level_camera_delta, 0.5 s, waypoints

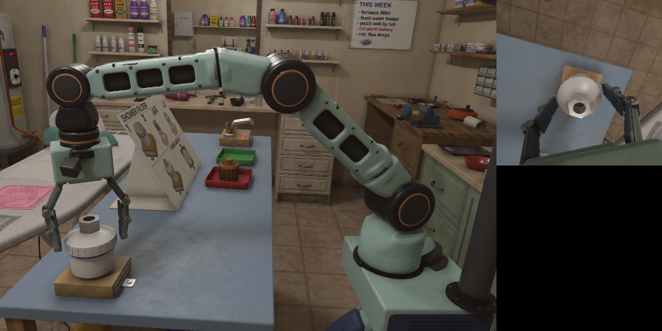R -283 367 638, 0 100 1, -89 0 -45, 103. Base. Camera 1329, 1 32 95, 100 -3 0

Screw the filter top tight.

R500500500500379499500 B500500500
